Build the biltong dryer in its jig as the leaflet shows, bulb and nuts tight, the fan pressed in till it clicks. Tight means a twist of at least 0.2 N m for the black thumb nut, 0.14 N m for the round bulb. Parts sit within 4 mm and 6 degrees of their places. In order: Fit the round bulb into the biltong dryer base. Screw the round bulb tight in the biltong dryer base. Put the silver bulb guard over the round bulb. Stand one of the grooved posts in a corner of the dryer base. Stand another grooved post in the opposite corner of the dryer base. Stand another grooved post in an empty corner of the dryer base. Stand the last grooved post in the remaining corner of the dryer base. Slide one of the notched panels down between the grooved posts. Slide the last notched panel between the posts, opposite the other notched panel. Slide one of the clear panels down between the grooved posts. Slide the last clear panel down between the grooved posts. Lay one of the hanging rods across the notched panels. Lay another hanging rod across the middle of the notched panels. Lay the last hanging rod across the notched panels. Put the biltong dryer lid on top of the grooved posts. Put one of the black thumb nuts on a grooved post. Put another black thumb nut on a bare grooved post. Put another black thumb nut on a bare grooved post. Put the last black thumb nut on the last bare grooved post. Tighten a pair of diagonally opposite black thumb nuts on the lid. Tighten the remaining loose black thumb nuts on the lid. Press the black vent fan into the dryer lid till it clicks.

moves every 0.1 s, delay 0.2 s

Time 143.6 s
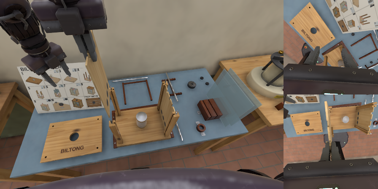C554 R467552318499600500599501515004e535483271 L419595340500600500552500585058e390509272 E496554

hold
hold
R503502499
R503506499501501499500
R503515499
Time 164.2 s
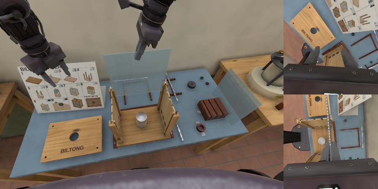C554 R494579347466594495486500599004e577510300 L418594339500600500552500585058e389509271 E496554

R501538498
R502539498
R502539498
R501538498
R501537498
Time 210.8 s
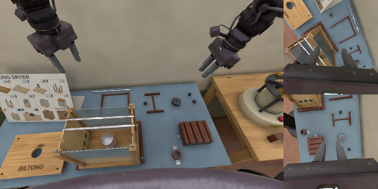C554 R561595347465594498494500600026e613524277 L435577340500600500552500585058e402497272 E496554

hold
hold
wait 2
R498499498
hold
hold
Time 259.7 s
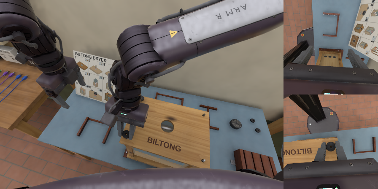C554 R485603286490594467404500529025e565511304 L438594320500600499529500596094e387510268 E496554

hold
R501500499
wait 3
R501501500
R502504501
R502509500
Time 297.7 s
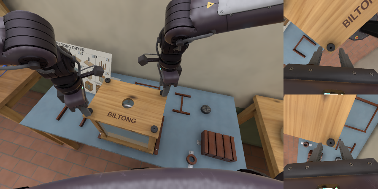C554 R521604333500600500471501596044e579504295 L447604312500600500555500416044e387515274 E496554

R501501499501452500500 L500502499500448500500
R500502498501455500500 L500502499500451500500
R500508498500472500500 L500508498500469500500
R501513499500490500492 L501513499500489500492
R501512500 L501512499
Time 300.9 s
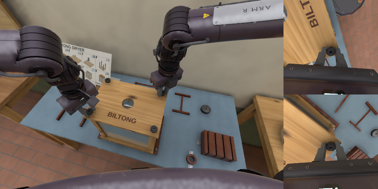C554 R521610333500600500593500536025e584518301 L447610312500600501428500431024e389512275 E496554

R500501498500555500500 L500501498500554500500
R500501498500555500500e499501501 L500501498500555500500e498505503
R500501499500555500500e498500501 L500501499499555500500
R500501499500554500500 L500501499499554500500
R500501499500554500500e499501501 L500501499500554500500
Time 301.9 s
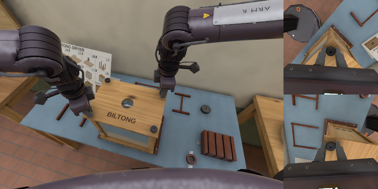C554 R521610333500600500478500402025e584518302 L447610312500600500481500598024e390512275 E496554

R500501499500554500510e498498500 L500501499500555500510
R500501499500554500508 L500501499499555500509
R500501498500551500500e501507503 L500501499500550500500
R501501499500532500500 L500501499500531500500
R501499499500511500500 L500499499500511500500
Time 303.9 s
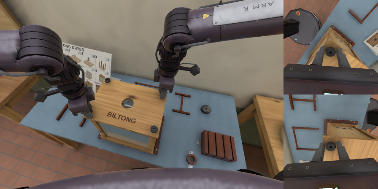C554 R521611333499600500497500400033e582513300 L447611312500600500462500593033e388516276 E496554

R500500500500449500500 L501499499500448500500
R501499499500449500500e497497500 L501499499500449500500
R501499499500449501500 L500500499500449501500
R501500499500449501500e500501501 L501500499500449501500e501502503
R501500499501448500500e500502502 L501499499501449500500e502496500
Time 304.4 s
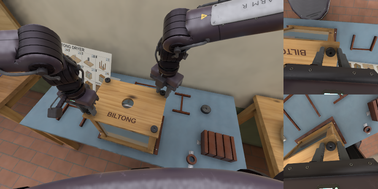C554 R521611333500600499586500449033e580509298 L447611312500600500401500511033e386520277 E496554

R501499499501449500500 L501499499501448500500e502494499
R500499498500449500500e499500501 L500499499500448500500
R500499498500448500500 L500499498500449500500
R501500499500449501500e500502501 L500500499500449500500e500504503
R501500499500449501500e500502501 L501500499500449500500e502500502
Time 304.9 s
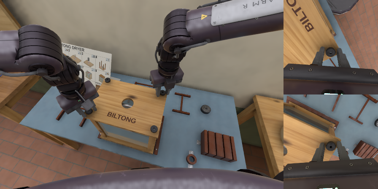C554 R520611333500600500590500544033e579508298 L447611312500600500436500423033e386520276 E496554

R501500499500449500500 L501499499500448500500e504494501
R501499499501449500500e499502502 L501499499500448500500
R500499499501449501500 L500499498500449500500
R500500499500448500500e500504502 L500500499500449500500e500504503
R500499499500448500500 L501499499500449500500
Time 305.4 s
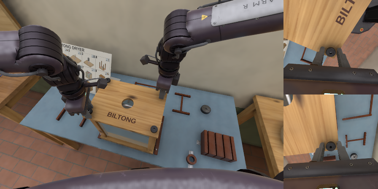C554 R521611333499600500515500599033e580508298 L447611311500600500528500404033e386520276 E496554

R501499499500449500467e497499501 L501499499500448500467e503495501
R501499499500449500500 L500499499500448500500
R501500498500452500500 L500499499500452500500e502499501
R500499499500470500500 L501500498500470500500
R500499499500493500500 L501500499500493500500
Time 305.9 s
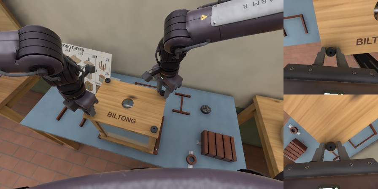C554 R521611333500600500428500569032e578506297 L447611312500600500595500468025e386519276 E496554

R500499499500520500500 L500500499500521500500
R500499499500541500500 L501500499500542500500
R501499499500550500500 L501500498500550500500e504495501
R501499499500552500500 L501500499500551500500
R501499499500552500500 L500500499500552500500
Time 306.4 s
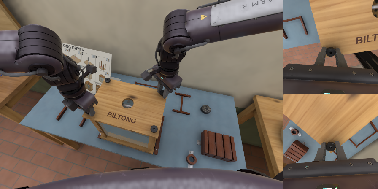C554 R521611333500600500462500592025e580509298 L447611312500600500573500432025e387518276 E496554

R500499499500551500500 L500500499500552500500e504494500
R500499499500551500500 L500500498500551500500
R500498498500551500500e500508504 L500499498500551500500
R500498499500552500500 L500499499500551500500
R500498499500552500500 L501499499500552500500e506493501
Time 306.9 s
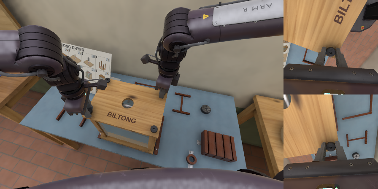C554 R520611333500600500556500583025e583515300 L447611312500600500484500401025e388515275 E496554

R501499498500551500500 L501499498500552500500
R501499498500551500500e500506503 L501499498500551500500
R500499498499551500500e497498501 L500499499500551500500
R500498499499551500500 L500499499500552500500e500503503
R500498499500551500500e499504502 L500499499500552500500
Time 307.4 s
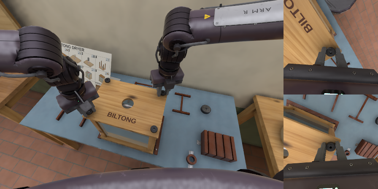C554 R520611333499600500600501500025e584518301 L447611311500600500409500458025e389512274 E496554

R500499499500552500500e497498500 L500499499500551500500
R501499498500552500500 L500499498500551500500
R501499498500551500500e499504502 L501499498500552500500e500504504
R501499499499551500500e497497500 L501499499500552500500
R500499499499551500500 L500499499500551500500
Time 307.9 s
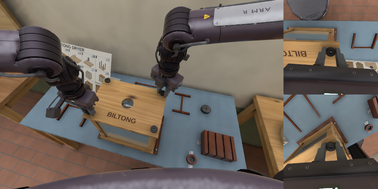C554 R521611333500600500564500423025e585518301 L447611311500600500410500544025e389512274 E496554

R500498498500552500500e500504502 L500499499500551500500
R501498498500552500500e497498501 L501499498500551500500e500504503
R501498499499551500500e497499501 L501499498500552500500
R500499499499551500500 L500499499500552500500
R500499498499551500500e497499501 L500499499500551500500
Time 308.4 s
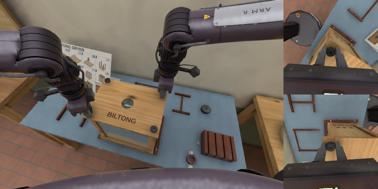C554 R521611333500600500463500407025e585518301 L447611311500600500496500600025e389513275 E496554

R501499498499552500510e497497500 L500499499500551500510
R500498498500552500508 L500499498500552500508
R500498498500548500500e501507503 L500499499500548500500
R500499499499529500500 L501499499500530500500
R501500499499510500500
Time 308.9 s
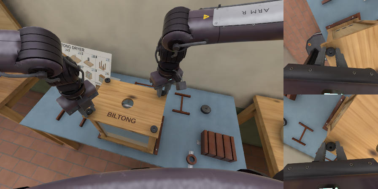C554 R520611333500600500403500477033e585520302 L447611312500600500579500561035e390511274 E496554

hold
L500500499500500500500
hold
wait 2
R500499499500479501500 L500499499500478500500
R500499499500457501500e497493498 L500499499500456500500
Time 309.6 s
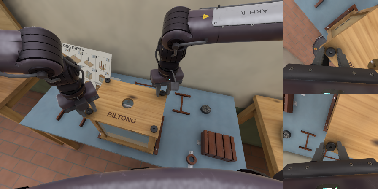C554 R521611333500600499401500486033e585520302 L447611312500600500585500553033e391510274 E496554

R501499499501449500500 L501499499500449500500
R500499499501448500500 L501499499500449501500
R500499499500449500500e494491498 L501499499500449500500e500504503
R501499499500449500500 L500500499501448500500
R501499498501448500500e494490497 L500499499501448500500
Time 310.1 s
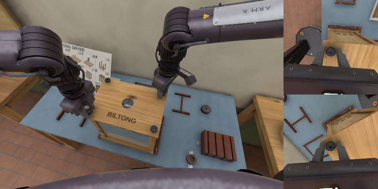C554 R520611333500600499450499413033e583516301 L447611312500600499510501599033e389514275 E496554

R500500498501448500500 L500499498500449500500
R500499499500449500500e493490497 L500499499500449500500
R501499499500449500500 L501500499500449500500
R501499500500449501500 L501500499500448500500e502503504
R500500499500449501500 L501499499500448501500
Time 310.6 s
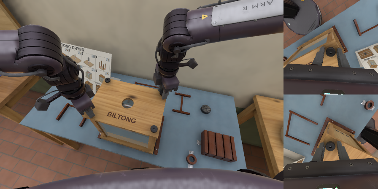C554 R521611333500600500544500410033e581510299 L447611312500600500423500564033e387517276 E496554

R501499499500449500500e496498500 L501499499500449501500
R501499498501449500500 L500500498500449500500
R500499499501449500500e500502502 L500499499501449500500e498505501
R500499499500449500500 L500499499501449500500
R501500499500449500500e499502502 L501499499500448500500
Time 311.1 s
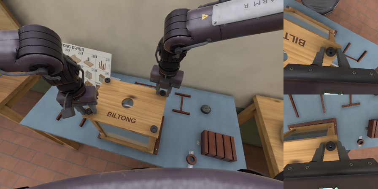C554 R521610333500600500597500477033e579508298 L447611311500600500402500481033e386519276 E496554

R501500499500448500500 L501500499500448500500e503497502
R501500499500448500500e498500501 L501500499500449500500e504492501
R501499499500449501500e502504502 L500499498500449500500
R501499498500449501500 L500499498500449500500
R500499499500449500500e499502502 L501499499500449500500
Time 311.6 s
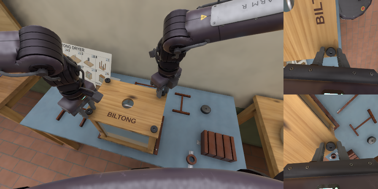C554 R521611333500600500567500575033e580509298 L447611312500600500470500405033e386519276 E496554

R500499499500449500500 L501499500500448500500e502500503
R501500499500449500500e497499500 L500500499500448500500e504493501
R501500499501449501500e500502501 L500500498500449500500
R500500498500449501467 L501499498500449500467
R500499499500449500500e499502502 L501499499500448500500e501504503
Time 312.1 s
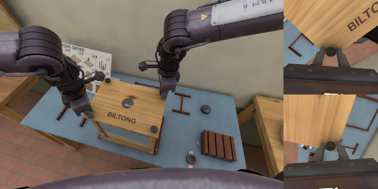C554 R521611333500600500485500599033e579508298 L447611312500600500555500416033e386519276 E496554

R500499500500452500500 L500499500500452500500
R501500499500470500500 L500499499500470500500
R501499499500493500500 L501500499500493500500
R501500498500520500500 L501500499500521500500
R500500499500541500500 L501500499500542500500e503495501
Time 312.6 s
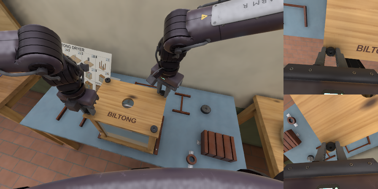C554 R521611333500600500422500563024e579508297 L447611312500600500597500476025e386521277 E496554

R501500499500550500500 L501500499500550500500
R501500499500552500500 L501500498500551500500
R501500499500551500500 L501500498500552500500e504494500
R501500499500551499500 L500500499500552500500
R501500498499552499500e500507504 L500500499500551500500
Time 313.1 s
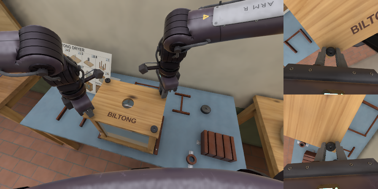C554 R521611333499600500500500600024e583514300 L447611312500600500541500409025e387518276 E496554

R501500499499552500500 L500500499500551500500
R500500498500551500500e500506503 L501500498500552500500e505493501
R500500498500551500500 L501500499500552500500
R500500498499551500500 L501500499500551500500
R501500499499551500500e500507503 L500500499500551500500e504494501
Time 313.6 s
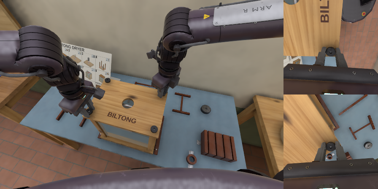C554 R521611333500600500583500556024e584517301 L447611312500600500447500415025e388515275 E496554

R500500499499551500500e499503502 L500500499500552500500
R500500498500552500500e497498500 L500500498500552500500
R500500498500552500500e497498500 L500500498500551500500
R500500499499551500500 L500500499500551500500e500504503
R500500499499551500500e498502502 L501500499500552501500
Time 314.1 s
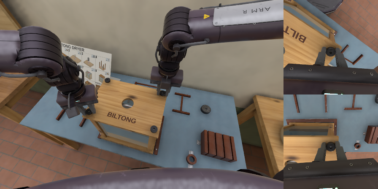C554 R521611333500600500592500462024e584518301 L447611312500600500400500496025e389512274 E496554

R500500499499551500500e498498500 L500500499500552500500
R500500498500551500500 L500500499500551500500
R500500498500552500500e499501502 L500500499500551500500e501503504
R500500499499552500500e498498501 L500500499500552500500e499506504
R500500499499551500500 L500500499500552500500
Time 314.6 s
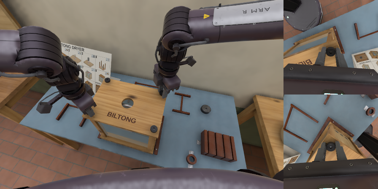C554 R520611333500600500530500405024e584519302 L447611312500600500433500575025e389512274 E496554

R500500499500551500500e499502501 L500500499500551500500
R500500499500551500500e498497500 L500500499500551500500
R500500498499552500500 L500500499500552500500e500504504
R500500499499552500510e500504502 L500500499500552500510
R500500499499551500509 L500500499500551500508
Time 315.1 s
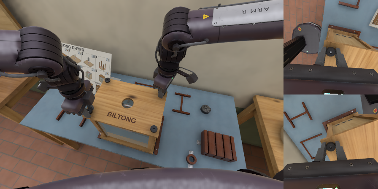C554 R520611333500600500430500428024e584519302 L447611312500600500535500594025e389513275 E496554

R501500498500547500500e501506502 L500500499500548500500
R501499499500530500500 L501500499500530500500
L501499499
hold
R500500499500500501500
